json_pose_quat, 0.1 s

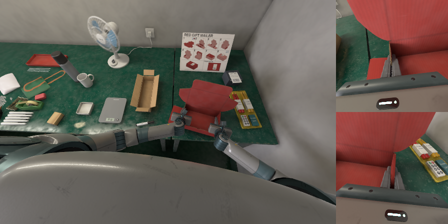R 534 -283 32, 82 -12 -56, -14 -99 2, 10. L 577 -37 27, 82 -11 -56, -14 -99 0, 2. Base. Camera 110 11 831, 47 8 -88, 16 -99 0
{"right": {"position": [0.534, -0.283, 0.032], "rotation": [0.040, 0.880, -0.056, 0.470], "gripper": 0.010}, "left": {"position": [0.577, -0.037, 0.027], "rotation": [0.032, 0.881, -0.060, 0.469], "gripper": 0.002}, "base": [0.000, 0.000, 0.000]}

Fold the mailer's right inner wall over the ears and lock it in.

{"right": {"position": [0.536, -0.286, 0.013], "rotation": [0.039, 0.865, -0.071, 0.495], "gripper": 0.007}, "left": {"position": [0.576, -0.036, 0.030], "rotation": [0.030, 0.863, -0.057, 0.500], "gripper": 0.016}}
